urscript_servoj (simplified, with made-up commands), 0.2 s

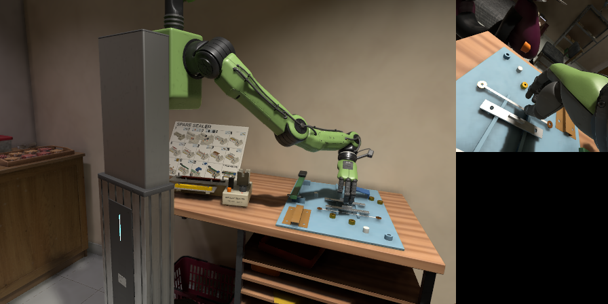R joints 34 33 46 -115 134, 409 -520 888, -4 0 -100, -95 -32 3, 13, tips 15 33 125, 24 61 125, 6 61 125, -10 40 66. Torso joints 804. Base. Camera -612 -773 1235, 77 61 -20, 63 -78 4
servoj([0.5987, 0.5720, 0.8027, -2.0019, 2.3385])
rq_move(221)
set_thumb([0.015, 0.033, 0.125])
set_index([0.024, 0.061, 0.125])
set_middle([0.006, 0.061, 0.125])
set_ring([-0.010, 0.040, 0.066])
set_torso([0.804])
set_base([0.000, 0.000, 0.0000])

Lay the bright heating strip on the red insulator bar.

servoj([0.6050, 0.5721, 0.7719, -1.9763, 2.3369])
set_middle([0.006, 0.061, 0.126])
set_base([0.000, 0.000, 0.0003])
